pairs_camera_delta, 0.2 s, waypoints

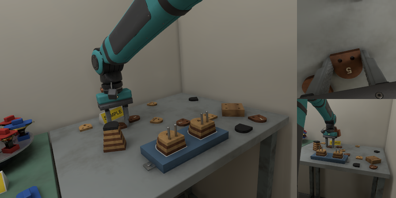R -104 91 632, 11 95 28, -91 21 -36, 47. Camera 263, -11 -95 -28

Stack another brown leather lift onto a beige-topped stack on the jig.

position x=+3 y=-18 z=-12 grip=-11
